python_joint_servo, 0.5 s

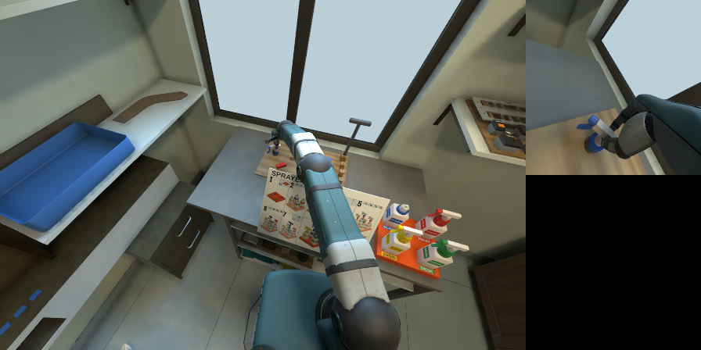R joints -18 78 38 27 -4, 804 262 70, 2 -4 -100, 93 37 0, 1, tips 15 36 124, 16 60 125, 6 45 66. Torso joints 641. Base. Camera 14 187 825, 60 11 -79, 19 -98 0
arm.servo_j([-0.322, 1.358, 0.663, 0.473, -0.071])
arm.gripper.move(0.001)
arm.move_thumb(0.015, 0.036, 0.124)
arm.move_index(0.016, 0.060, 0.125)
arm.move_middle(0.006, 0.045, 0.066)
torso.move(0.641)
base.move(0.000, 0.000, 0.000)

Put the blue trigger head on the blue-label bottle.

arm.servo_j([-0.351, 1.279, 0.861, 0.251, -0.614])
arm.gripper.move(0.000)
arm.move_thumb(0.016, 0.045, 0.121)
arm.move_index(0.018, 0.051, 0.122)
arm.move_middle(0.006, 0.046, 0.063)
